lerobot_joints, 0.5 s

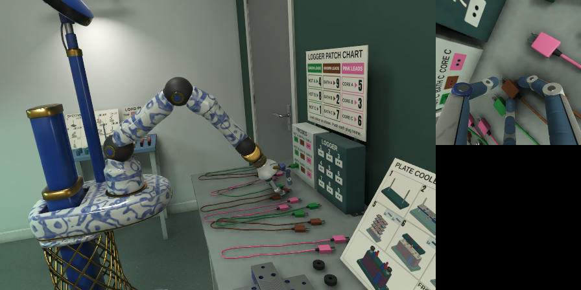R joints 31 50 29 101 73 -10 84, 676 -73 26, 60 2 -80, -80 -2 -60, 42, tips 0 -28 147, 24 14 146, -25 19 147. Torso joints 527. Base. Camera 257 -1191 547, 14 95 -26, 98 -18 -10
{"j1.pos": 31.2, "j2.pos": 49.9, "j3.pos": 29.1, "j4.pos": 101.0, "j5.pos": 73.5, "j6.pos": -10.2, "j7.pos": 83.8, "grip.pos": 30, "thumb_x.pos": 0.0, "thumb_y.pos": -27.9, "thumb_z.pos": 146.6, "index_x.pos": 24.3, "index_y.pos": 13.7, "index_z.pos": 146.4, "middle_x.pos": -24.7, "middle_y.pos": 19.0, "middle_z.pos": 147.2, "t1.pos": 527.1, "forward.pos": 0.0, "left.pos": 0.0, "turn_left.pos": 0.0}

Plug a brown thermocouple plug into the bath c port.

{"j1.pos": 31.7, "j2.pos": 51.3, "j3.pos": 30.2, "j4.pos": 100.4, "j5.pos": 71.0, "j6.pos": -11.8, "j7.pos": 85.3, "grip.pos": 31, "thumb_x.pos": 0.0, "thumb_y.pos": -27.4, "thumb_z.pos": 146.8, "index_x.pos": 25.0, "index_y.pos": 14.6, "index_z.pos": 146.5, "middle_x.pos": -27.7, "middle_y.pos": 18.9, "middle_z.pos": 149.1, "t1.pos": 526.7, "forward.pos": 0.1, "left.pos": 0.0, "turn_left.pos": 0.0}
